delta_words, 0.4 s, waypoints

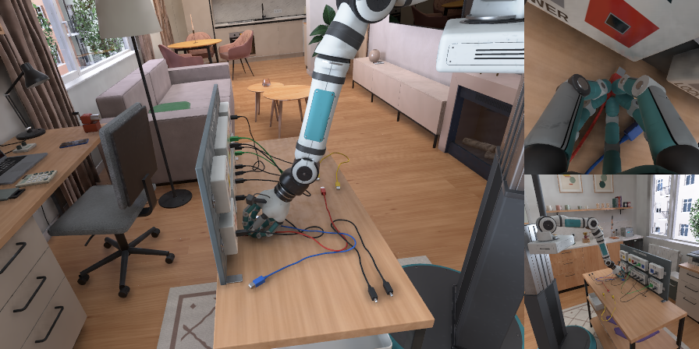R -83 590 740, -64 77 3, 29 20 94, 11, tips 0 -14 146, 12 -4 146, 8 11 146, -7 12 146, -13 -5 146. Base. Camera 1410, -4 48 87, 100 9 0

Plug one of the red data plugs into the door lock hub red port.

R up 2 tipaway 0 close 11t500502499i497501499m498497499r501496498l504503498 B501499500
